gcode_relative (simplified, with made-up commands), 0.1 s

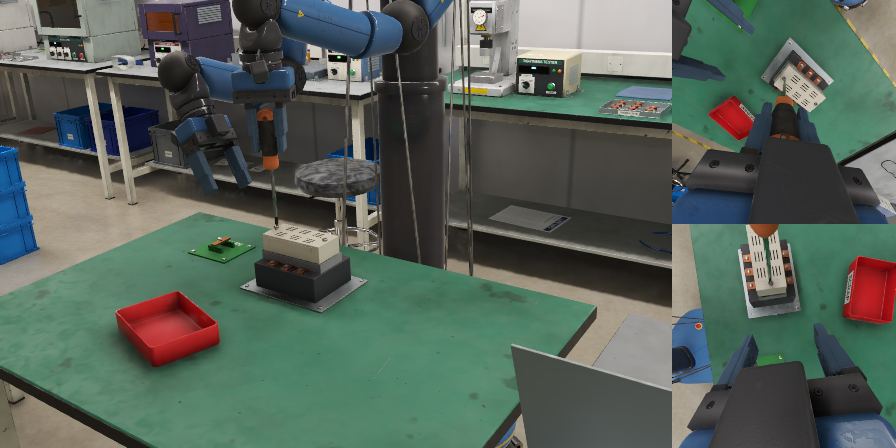R 516 -235 166, 32 45 -83, 92 -37 15, 76. L 555 -133 250, 2 1 -100, -12 99 1, 32. Base. Camera 1668 281 560, -90 -25 -36, -25 97 -5

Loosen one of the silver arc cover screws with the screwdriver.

T2 G91 G1 X-0.4 Y0.2 Z-1.5 A0.0 B0.0 C9.6 S0.3
